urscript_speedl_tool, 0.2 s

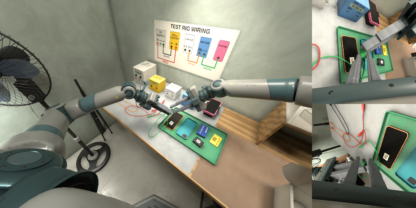R 103 481 459, -76 64 9, 54 71 -45, 25. L 74 490 442, 79 61 -1, 54 -71 -45, 15. Base. Head 23 44. Camera 1450, 0 69 72, 100 0 0

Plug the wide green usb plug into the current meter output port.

speedl(in_tool([-0.006, 0.018, -0.136, -0.05, 0.02, 0.00]), a=5) # right
rq_move(205) # right
speedl(in_tool([0.000, 0.000, 0.000, 0.00, 0.00, 0.00]), a=5) # left
rq_move(255) # left
set_base([0.000, 0.000, 0.00])
set_head([0.00, 0.00])
